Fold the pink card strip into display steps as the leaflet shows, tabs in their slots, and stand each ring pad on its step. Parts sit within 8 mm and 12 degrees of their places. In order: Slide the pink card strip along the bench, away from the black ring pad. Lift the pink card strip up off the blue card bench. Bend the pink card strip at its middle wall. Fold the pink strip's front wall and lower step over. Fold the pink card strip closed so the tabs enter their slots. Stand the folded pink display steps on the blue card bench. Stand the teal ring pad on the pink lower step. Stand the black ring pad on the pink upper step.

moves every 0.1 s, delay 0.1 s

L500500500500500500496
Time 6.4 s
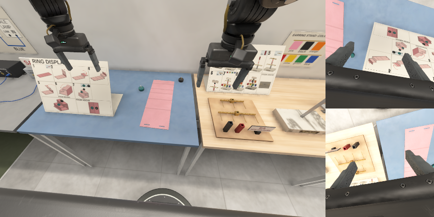C550 R549571333500600500400500509110e579473278 L423575365500600500400500508110e398499308

R499500499500502501500 L504502501501503500500
R498501499500506503500e515505505 L509506502502507499485
R497502498500513505500e529511510 L518512504504514498500
R497504498499519508495e540517514 L528517508507522497485
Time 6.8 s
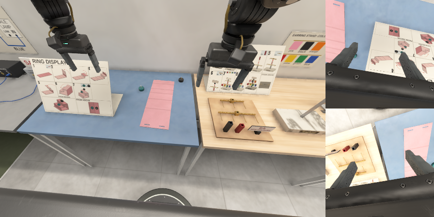C550 R549571333497600500401497517110e585475280 L427577366501600502401501517095e398500309

R495506497498526511500e551526518 L540524511510531497500
R493507496496532514496e558535520 L547529513512537497483e498520514
R491507495494539517500e558538515 L552533514514540498500e501524518
R489508495491544520497e553536508 L554534514516542499482
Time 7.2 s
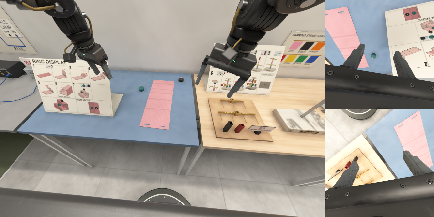C550 R546574331479598501419482556101e606487286 L444588370509598515420498560064e397507314

R488508495488546521500 L554534514518542501500
R488507494485545522496 L554533513519542503482
R488507494482544522500 L555533514519541505500
R489507494479542522497 L555533515520540506482e527519521
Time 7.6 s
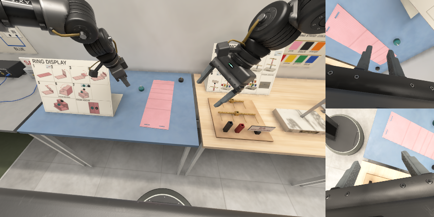C550 R541577330453588505473481594094e624501287 L465601376519593530465477591033e405515322

R489507494475541523500e535539496 L555534515522540507500e526527523
R489506494473540524496e533539495 L554534514523539509489e527532523
R489505494470537524500e530540495 L550534513522535509500e528532521
R489506494468535524497e528542495 L545536512521532509494
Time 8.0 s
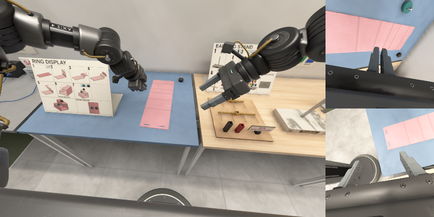C550 R536580327431572508528517595087e637516286 L486615381528585544517450585006e416526330

R490506494466531525500e524543495 L535538509517524508500e523535515
R490505494463529525496e521543494 L525540507513517506500e514542514
R490505494461526525500e518541495 L515539504508510504500e508540509
R490506493459524524496e515541496 L506536502504505502500e505532505
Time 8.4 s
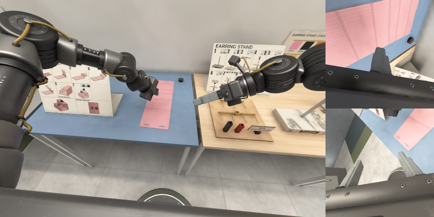C550 R532582325414549510545569557080e645532284 L497630384533579551542439567000e423540335

R490508491457522523500e511539497 L502528501e505522504
R491511489455520522497e508538498 L500521500
R492515487454517520500e506533499 L500511500
R491518485451515518495
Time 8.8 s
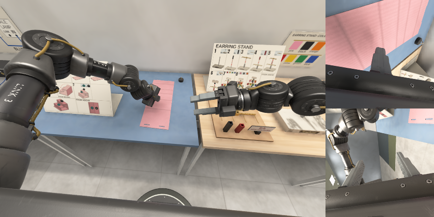C550 R529586321405528512528596494073e648547283 L498639384534579551543439566000e424547336

R491521483449514516500
R491525480447513514496 L499500500
R491528478446511512500e498528503
R491528477446510512496e496527504
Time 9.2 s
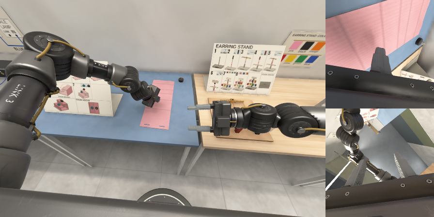C550 R525595314403518514503570429064e648559284 L498639384534579551543439566000e424547337

R490529477445509512500e495529504
R490529478446508511496e494531503
R490528477445506511500e493531502
R491529476444506512496e494534499
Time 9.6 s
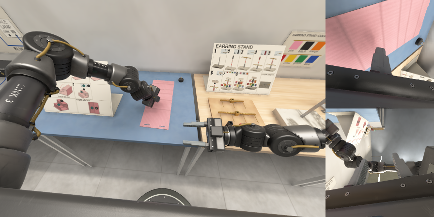C550 R521607305402512514486502401056e646571285 L498639384534579551543439566000e424547336

R491529477445506512500e493537496
R491529477445505511496
R491528479446504511500
R491529479446503511500e492537489
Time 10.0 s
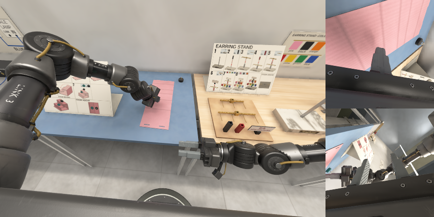C550 R518618296401506514486431429048e643585283 L498639384534579551543439566000e424547336

R493530484451502511500e492536487
R495530490457502509496e491530490
R496529498466501507500
R497528503473501506500
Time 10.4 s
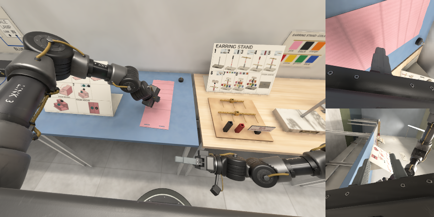C550 R515630292401501514496402481044e639597279 L498639384534579551543439566000e424547337

R499524507482500504500
R500520509489500502500
R501515511495500501500
R501511510
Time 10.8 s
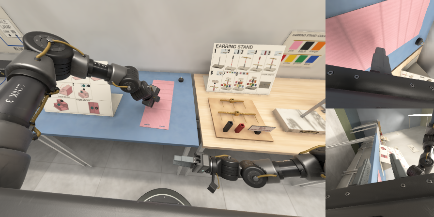C550 R515638295401500514500400500044e636602279 L498639384534579551543439566000e424547336

R501506506
hold
R500501500
R500500500
hold
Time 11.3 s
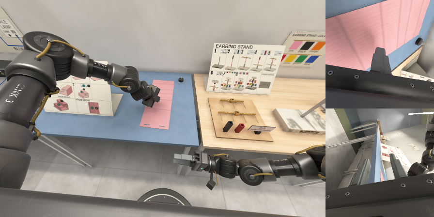C550 R515640297401500514500400500044e636603280 L498639384534579551543439566000e424547337

R499500500 L500502500
R498503501 L500508500
R496506501 L501515501e498519501
R495507502 L501521501e496527500
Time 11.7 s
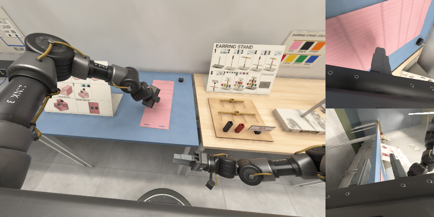C550 R515641297401500514500400500044e635603280 L498642384534579551543439566000e424550337

R494507502 L500522502e498524501
L500517500
L500510499
L499509493
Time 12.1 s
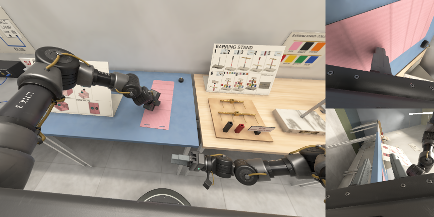C550 R513643298401500514500400500044e633605281 L498648385534578552543438566000e424557337

L498509485498501502500
L496508472496501503500
L494509462494501503500
L493509455493501503500e497496500
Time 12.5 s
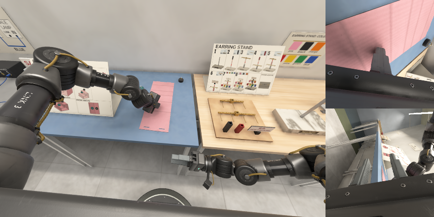C550 R513643297401500514500400500044e633605281 L497648377533580551544439566000e422556337

L492509454493500504500e502494500
L492509454493500505500e506495502
L493509454492500505500e507497501
L493508452492501504500e507496501
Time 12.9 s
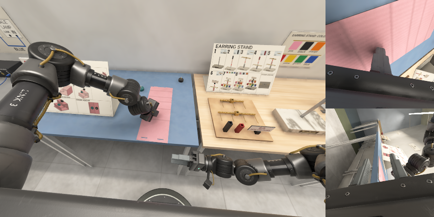C550 R513643297401500514500400500044e633605281 L495647361529584546546445570000e422552337

L493509453492501504500
L492509453493501504500
L493508454493500504500
L493508456493500504500
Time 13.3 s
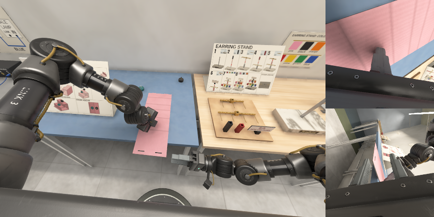C550 R513643297401500514500400500044e633605281 L492647344526588541548452573000e426550337

L493508459493500504500e521497502
L494508467494501504500
L495508476495501503500
L497508486
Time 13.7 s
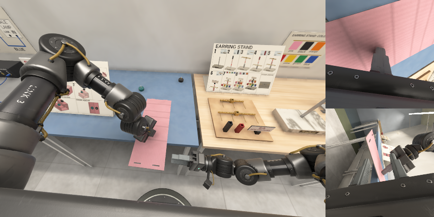C550 R513643298401500514500400500044e633605281 L490648332523590537550456575000e433548338

hold
hold
hold
R497504501500500500497
R492508503
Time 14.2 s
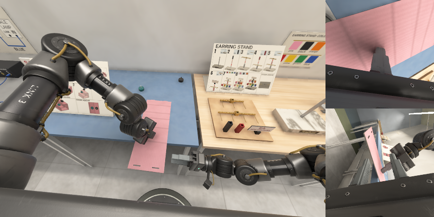C550 R513643297401500514500400500044e633605281 L490648331523590536550457575000e434548338

R485512504499499500500e485510510
R480513505500499499486
R475511505500499499500
R475507504500500500496
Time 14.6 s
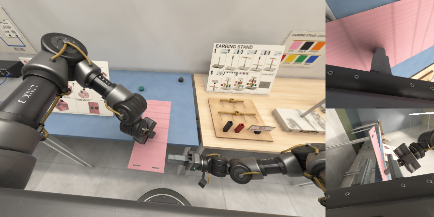C550 R507647299401500513500400500027e626609285 L490647331523590536550457575000e434548338

R479503503
R486501502
R492500501
hold
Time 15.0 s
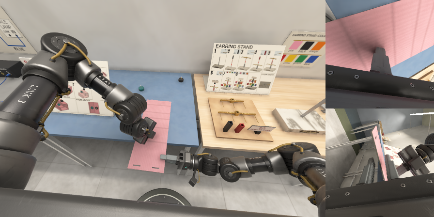C550 R500648300401500513500400500024e621613286 L491647331523590536550457575000e434548338

hold
R500500500500500499476
hold
R500500500500500500500
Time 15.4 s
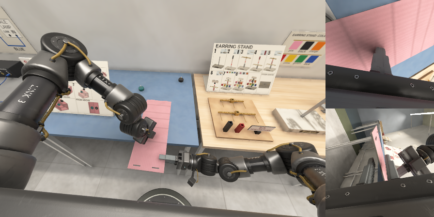C550 R499649300401500513499400500022e621613287 L490647331523591536550457575000e434548338

hold
hold
R500500501
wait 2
L497502497
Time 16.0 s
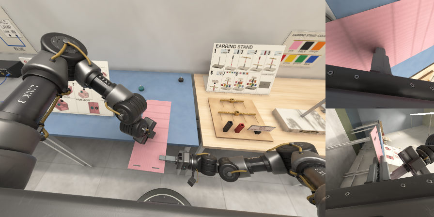C550 R499648300401500513500400500002e621613287 L490647331523590536550457575000e434548338

L495496497498500500500
L489486499497498497500
L483474503496496492510
L475465507494492485508
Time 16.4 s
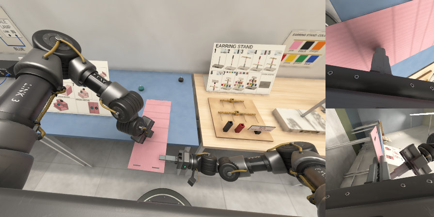C550 R499648300401500513500400500002e621613286 L487642331526591533546458578000e424544336

L470460510492489478512
R499497499501500500500 L466458512489487473500e379506446
R499493499503500499500 L464457513486487470512e388510432
R500485500507500499500 L463455513484487468500e403512423
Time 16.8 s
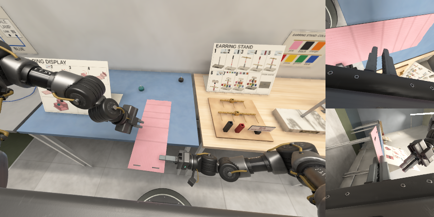C550 R500647300401500513499400498002e622612286 L475627335550582527518459590018e382545318

R502478502511500499500 L463454514481488468506e423512424
R504470507515499499500e507479512 L468452516479489469500e447510437
R505464514519499498500 L474450518478490470506e465507452
R507459521522498498500 L487449520477493472500
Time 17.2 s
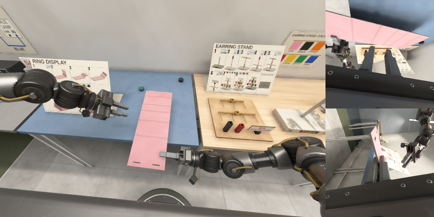C550 R501637303401500513497402479002e625605291 L462608341577562518491484598030e359549294

R509456526525498498500 L499447524477495474506
R511454528526498497500 L509446526476497476500
R511454528527498497500e512460513 L514446526475498477506
R511455528526499498500e510460512 L514445526474499478500
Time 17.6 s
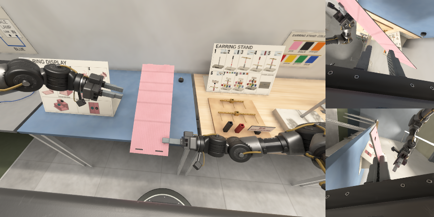C550 R504619313401500510494415447002e630590296 L463587350593537506486519597042e359550294

R510457526525498498500 L514445526474501478505
R508466521519499499500 L512448525475503479500
R505476515514499499500 L512451524476504481500
R503487509508500500500e501493501 L510459520480503485500e516511521
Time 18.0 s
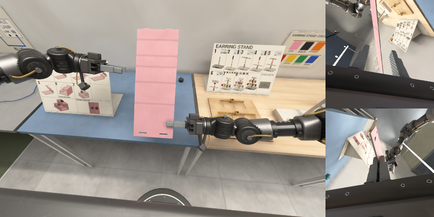C550 R508605322400500509494433426002e632578299 L467566360599511495498553585047e365553302

Re502495501 L509471514485503489500e513508516
R501499500 L505484507492502493500
L503493503497501497503
L501499500499500499500
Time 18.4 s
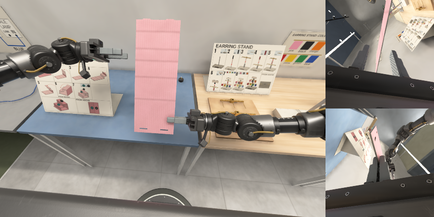C550 R508603322400500509494435424002e633577299 L469558364600500492506564577048e368555306

hold
R500500500
hold
hold
L505500500500500500497
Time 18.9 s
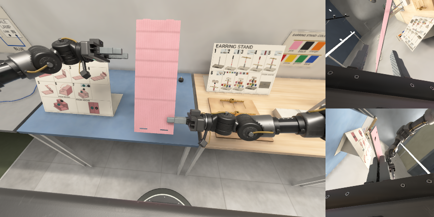C550 R508603323400500509494435424002e633577299 L469558364600500492506564576050e368556306

L510500499
L518500498500500500494
L524500498500500500488
L528499498
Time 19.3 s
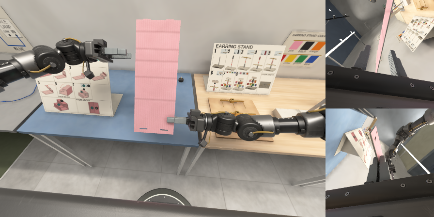C550 R508603323400500509494435424002e633577299 L475558364600500492506564576035e370556309

L528499498
L521500498
L515500498
L507500499
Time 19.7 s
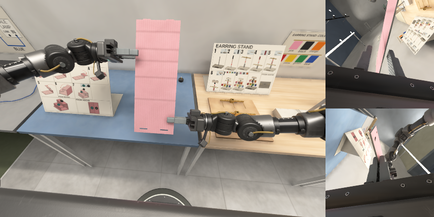C550 R508603322400500509494435424002e632577299 L484558363600500492506564576035e374556312

L502500500500500500497
L500500500
L500500500500500500468
hold
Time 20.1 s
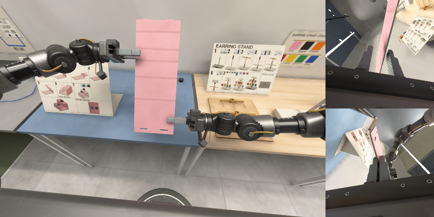C550 R508603323400500509494435424002e633577299 L485558363600500492506564576018e375556313

hold
hold
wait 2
L500500500505500500500
R500500500499500500500 L500500500511500499500
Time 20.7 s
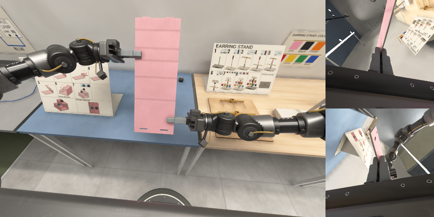C550 R508603322400500509494435424002e633577299 L485558363600500492506564577002e375556313

R500499500498500500500 L500500500521500499500
R500498500498500500500 L500499500529500498500e500493501
R500497501497500500500 L500499500536500498500
R500497501497499500500 L500500500538499497500
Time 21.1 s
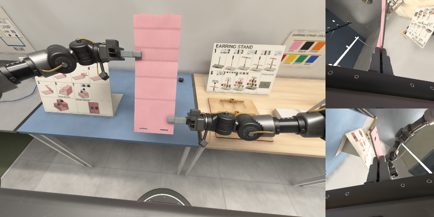C550 R508604323400500509493433426002e633577299 L485558363600499491508538592002e375555313

R500497501497499500500 L500501500540499497500e500492500
R500495501497499500500 L500500500540499498500
R500493501497500501500 L500500500541500498500
R500493501497500500500 L500501500541500498500
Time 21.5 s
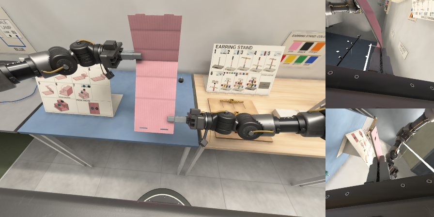C550 R508603323400500509494429430002e633576299 L485559363600499492508485599002e375553313

R500491501497500500500 L500500500540500497500
R500491501497500500500 L500500500540499497500e501491500
R500490501497499501500 L500500500541499498500
R500489500497499501500 L500500500540499498500
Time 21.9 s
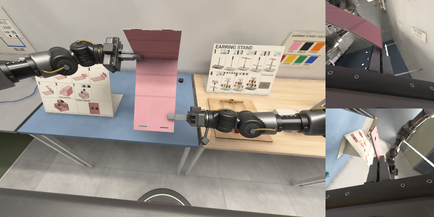C550 R508599324400501509494426433002e634574299 L485558363600499491506436576002e376550313

R500488499497500501500 L501500500538500498500
R499489498497500500500 L500501500534500498500
R499491499498500500500 L500500500527500498500
R500495500 L500500500517500499500e501494499
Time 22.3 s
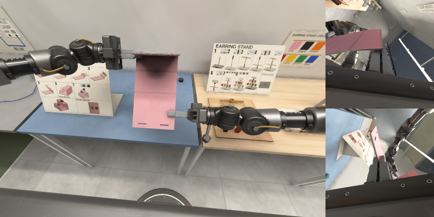C550 R508594324400500509494423437002e634571299 L485558363600499491503407537002e376548314

R500502502502500500500 L501500499504500500500
R501509506506500500500 L501500499493500501500
R501518513511500500500 L501501499481500502500
R501525520516500499500e491510506 L500501500472500502500
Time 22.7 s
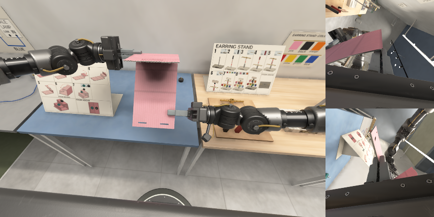C550 R508596325400500508494426434002e633573299 L485558363600499491503406534002e376547314

R501528524519500499500e488511508 L500501500467500503500
R501527526520500498500 L500501500465500503500
R502525526519501498500 L500500499465500503500
R502521524518501498500 L501500499468500503500e499504499
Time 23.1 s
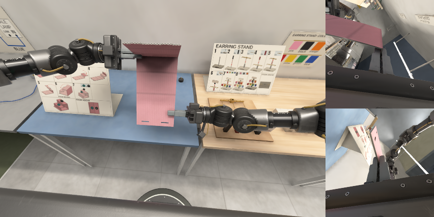C550 R509607334400500508494445417002e629577302 L485558363600500492506431572002e375550313

R501515519514501499500 L501500499475500502500
R501510514510501499500 L500500500483500501500
L500500500491500501500
R500501503
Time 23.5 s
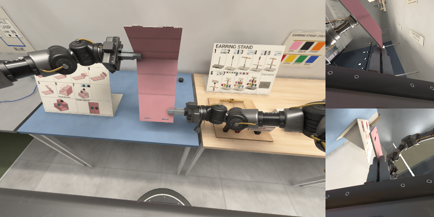C550 R510613341400500508492461408002e626580304 L485558363600499492507456590002e375551313

R500500500
R500500500500500500500 L500500500500500500500
hold
hold
